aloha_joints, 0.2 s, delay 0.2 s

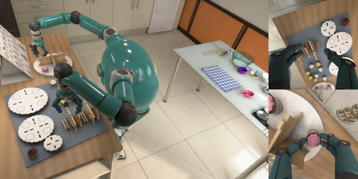R joints 101 70 -72 82 -85 89 -115, 580 -299 62, 1 1 -100, 87 -50 1, 36, tips 0 -27 145, 12 26 146, -12 27 146. L joints 120 113 -70 123 -62 104 40, 340 377 221, 0 1 -100, 100 0 0, 59, tips 0 39 146, 12 -38 146, -12 -38 146. Torso joints 413. Base. Camera 244 1020 981, -22 -69 -69, -97 18 13
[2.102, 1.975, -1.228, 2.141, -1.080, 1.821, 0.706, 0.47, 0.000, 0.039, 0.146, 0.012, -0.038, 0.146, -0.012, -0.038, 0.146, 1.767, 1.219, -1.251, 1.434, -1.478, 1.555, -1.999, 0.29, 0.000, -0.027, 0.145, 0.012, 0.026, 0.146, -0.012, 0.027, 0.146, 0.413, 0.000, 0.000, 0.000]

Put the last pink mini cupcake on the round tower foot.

[2.102, 1.975, -1.227, 2.142, -1.080, 1.821, 0.706, 0.47, 0.000, 0.040, 0.146, 0.012, -0.038, 0.146, -0.012, -0.038, 0.146, 1.747, 1.212, -1.255, 1.434, -1.490, 1.533, -1.997, 0.17, 0.000, -0.025, 0.145, 0.012, 0.024, 0.146, -0.012, 0.025, 0.146, 0.413, 0.000, 0.000, 0.000]
